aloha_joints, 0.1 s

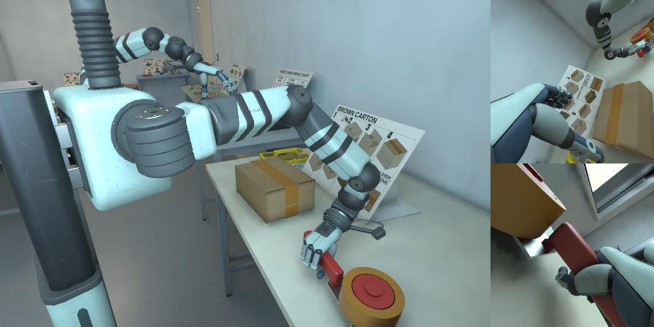R joints 97 -1 -40 80 -61 -69 -160, 324 -343 798, -32 3 -95, -95 -3 32, 0, tips 30 43 94, 16 30 73, 5 29 69, -8 26 65. L joints 150 65 63 127 42 -23 -63, 415 137 1136, 15 -21 -97, -54 80 -26, 81, tips 13 10 103, 18 -89 104, 3 -90 105, -11 -91 102. Torso joints 707. Base. Camera -100 -666 1282, 56 74 -38, 78 -62 -5
[2.614, 1.127, 1.100, 2.213, 0.734, -0.394, -1.097, 1.00, 0.013, 0.010, 0.103, 0.018, -0.089, 0.104, 0.003, -0.090, 0.105, -0.011, -0.091, 0.102, 1.699, -0.025, -0.697, 1.403, -1.062, -1.202, -2.788, 0.00, 0.030, 0.043, 0.094, 0.016, 0.030, 0.073, 0.005, 0.029, 0.069, -0.008, 0.026, 0.065, 0.707, 0.000, 0.000, 0.000]

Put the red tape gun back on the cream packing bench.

[2.614, 1.126, 1.100, 2.214, 0.734, -0.394, -1.096, 1.00, 0.012, 0.011, 0.103, 0.018, -0.088, 0.104, 0.003, -0.089, 0.106, -0.011, -0.090, 0.102, 1.701, -0.032, -0.705, 1.409, -1.062, -1.193, -2.793, 0.77, 0.015, -0.008, 0.104, 0.018, 0.087, 0.105, 0.004, 0.082, 0.105, -0.011, 0.071, 0.104, 0.707, 0.000, 0.000, 0.000]
